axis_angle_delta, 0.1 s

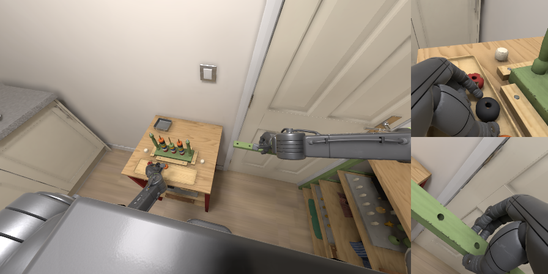R 459 -153 1097, 0 0 -100, 100 -2 0, 23, tips 12 21 104, 20 57 105, 5 57 105, -8 36 47, -18 35 43. L 396 366 820, 69 0 -73, 0 -100 0, 22, tips 13 -15 105, 12 -63 105, 5 -36 62, -9 -33 56, -18 -33 50. Base. Head 12 54. Camera 125 15 1581, 57 12 -81, 21 -98 0

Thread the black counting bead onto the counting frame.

right position: 0.0 0.0 0.0; rotation: 0.00 -1.00 -0.04 0.1; gripper: 0.8; thumb: 0.1 1.5 -0.4; index: -0.2 -0.8 -0.2; middle: 0.0 -0.7 -0.2; ring: 0.0 0.0 0.0; little: 0.0 0.0 0.0
left position: 0.3 -0.1 -0.3; rotation: -0.90 0.42 -0.10 0.1; gripper: 2.2; thumb: 0.0 0.0 0.0; index: 0.0 0.0 0.0; middle: 0.0 0.0 0.0; ring: 0.0 0.0 -0.1; little: 0.0 0.0 0.0
base: 0.0 0.0 0.0
